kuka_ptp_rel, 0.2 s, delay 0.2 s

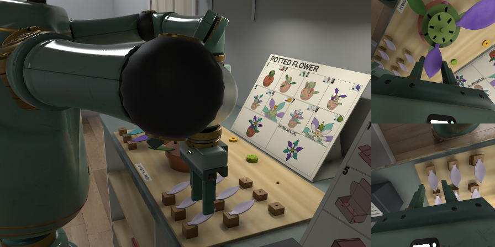R joints 120 72 -125 140 108 -90 92, 338 -289 77, 1 0 -100, -1 100 0, 42. L joints 106 3 -90 85 130 -109 57, 466 -57 167, 2 -2 -100, 86 51 1, 41. Torso joints 279. Base. Camera 97 -823 434, 34 88 -32, 93 -36 -1

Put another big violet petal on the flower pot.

L: PTP_REL {A1 -0.42, A2 0.00, A3 -0.17, A4 0.10, A5 -0.57, A6 0.33, A7 -0.07}
L: GRIP(32.8)
